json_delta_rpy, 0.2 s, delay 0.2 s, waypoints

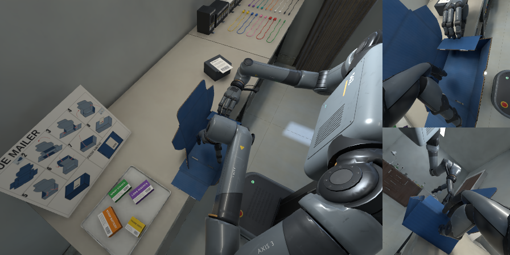R 422 -100 874, -1 73 -69, -2 69 73, 29, tips 17 24 123, 26 70 125, 6 70 125, -15 70 121. L 391 104 897, -22 21 -95, -76 58 30, 96, tips 17 13 122, 29 -106 124, 6 -107 125, -18 -107 121. Base. Camera 271 418 1565, 31 -45 -84, -85 -52 -4

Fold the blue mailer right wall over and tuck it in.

{"right": {"position": {"x": 0.3, "y": -2.0, "z": -9.2}, "rotation": {"roll": -1.3, "pitch": 0.6, "yaw": -0.1}, "grip": 0.15, "thumb": {"thumb_x": 0.1, "thumb_y": 0.0, "thumb_z": 0.0}, "index": {"index_x": -0.1, "index_y": 0.1, "index_z": 0.0}, "middle": {"middle_x": 0.0, "middle_y": -16.1, "middle_z": -5.9}, "ring": {"ring_x": 0.4, "ring_y": -0.4, "ring_z": 0.0}}, "left": {"position": {"x": -19.0, "y": -31.2, "z": -7.7}, "rotation": {"roll": 1.5, "pitch": 4.1, "yaw": 15.5}, "thumb": {"thumb_x": 0.1, "thumb_y": 0.2, "thumb_z": 0.0}, "index": {"index_x": -0.1, "index_y": -0.2, "index_z": 0.2}, "middle": {"middle_x": 0.0, "middle_y": -0.2, "middle_z": 0.0}, "ring": {"ring_x": -0.5, "ring_y": -0.1, "ring_z": 0.0}}, "base": {"forward": -0.1, "left": 0.0, "turn_left": -0.1}}
